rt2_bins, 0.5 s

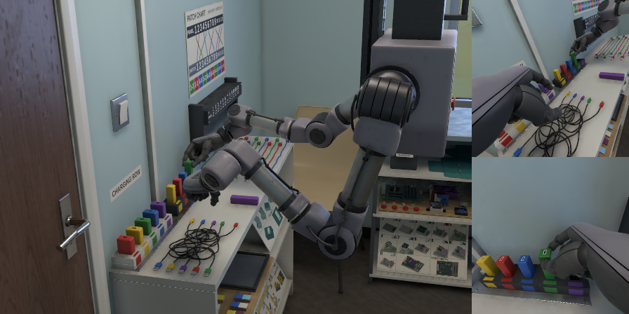R 715 -241 101, 10 71 -70, 99 -6 8, 0, tips 21 44 123, 23 77 128, 5 34 76, -11 32 67, -26 33 61. L 499 124 154, 7 -40 -91, -86 44 -26, 15, tips 21 -35 124, 25 -95 126, 5 -35 76, -11 -33 67, -26 -32 61. Base. Camera -91 1417 785, 34 -88 -34, -93 -36 -3

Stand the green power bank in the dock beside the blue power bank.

0 128 128 113 128 128 128 255 128 128 128 128 128 128 128 128 128 128 128 128 128 128 128 128 128 128 128 128 128 215 128 128 128 128 128 128 128 128 128 128 128 128 128 128 128 128 128 128
